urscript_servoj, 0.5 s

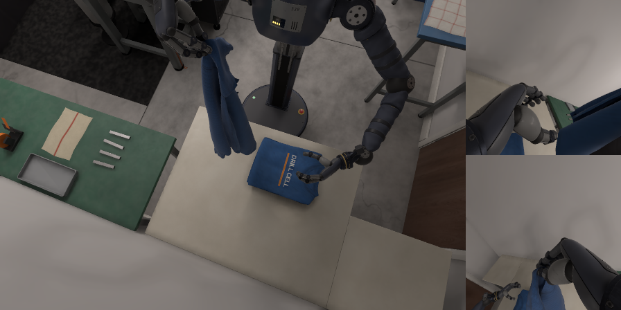R joints 120 27 -54 65 92 -90 66, 552 -84 1722, 2 71 -71, 100 -3 0, 0, tips 13 41 124, 21 51 126, 1 51 126, -12 47 122, -27 49 109. L joints 25 52 -34 82 144 -41 -8, 577 233 1183, -2 -99 -16, -100 2 0, 67, tips 15 -5 125, 21 -86 125, 4 -87 126, -13 -88 122, -27 -88 109. Torso joints 931. Base. Camera 862 130 2196, -22 -16 -96, -35 93 -8
servoj([2.1023, 0.4682, -0.9434, 1.1332, 1.6033, -1.5710, 1.1538]) # right
rq_move(255) # right
set_thumb([0.013, 0.041, 0.124]) # right
set_index([0.021, 0.051, 0.126]) # right
set_middle([0.001, 0.051, 0.126]) # right
set_ring([-0.012, 0.047, 0.122]) # right
set_little([-0.027, 0.049, 0.109]) # right
servoj([0.4395, 0.9163, -0.5873, 1.4257, 2.5146, -0.7091, -0.1380]) # left
rq_move(78) # left
set_thumb([0.015, -0.005, 0.125]) # left
set_index([0.021, -0.086, 0.125]) # left
set_middle([0.004, -0.087, 0.126]) # left
set_ring([-0.013, -0.088, 0.122]) # left
set_little([-0.027, -0.088, 0.109]) # left
set_torso([0.931])
set_base([0.000, 0.000, 0.0000])

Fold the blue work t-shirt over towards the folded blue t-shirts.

servoj([2.1034, 0.4686, -0.9428, 1.1350, 1.6038, -1.5723, 1.1563]) # right
rq_move(254) # right
set_thumb([0.020, 0.077, 0.105]) # right
set_index([0.019, 0.029, 0.115]) # right
set_middle([0.005, 0.039, 0.120]) # right
set_ring([-0.012, 0.048, 0.122]) # right
servoj([0.6455, 0.6737, -0.6615, 1.1227, 2.4421, -0.9582, -0.1481]) # left
rq_move(152) # left
set_thumb([0.015, -0.020, 0.124]) # left
set_index([0.021, -0.072, 0.124]) # left
set_middle([0.004, -0.074, 0.125]) # left
set_ring([-0.013, -0.076, 0.122]) # left
set_little([-0.028, -0.077, 0.109]) # left
set_base([0.000, 0.000, -0.0003])
